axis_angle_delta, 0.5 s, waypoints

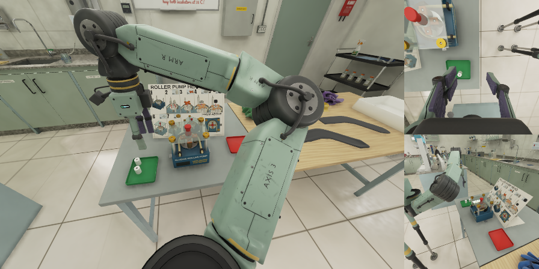R 571 103 1046, -1 0 -100, -100 4 1, 63. Base. Camera 240 -15 1311, 75 -13 -65, -18 -98 0

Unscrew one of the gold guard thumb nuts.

position: 6.9 -2.3 -2.1; rotation: 0.00 -0.01 -1.00 65.3; gripper: 4.2
base: 0.0 0.0 0.0
